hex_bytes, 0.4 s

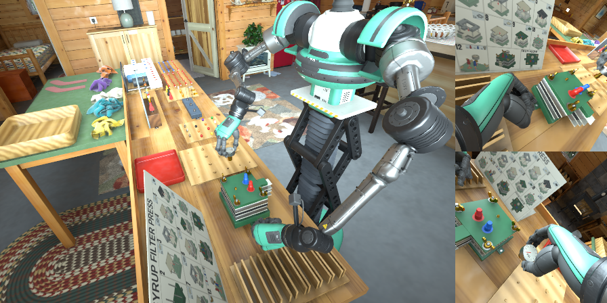R -24 555 778, 0 100 1, -75 1 -66, 35, tips 15 20 124, 24 70 125, 6 69 125, -11 43 56, -22 42 51. L 73 633 498, -2 56 82, 97 -17 15, 0, tips 21 -44 80, 17 -47 124, 7 -44 74, -10 -40 66, -22 -38 60. Base. Camera 719, -3 58 81, 100 5 0

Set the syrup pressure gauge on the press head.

BEAA9E7957E9811800CB9800800800800800800800800800800800800800800800800800800800800800FFF800800800800800800800800800800800800800800800800800800
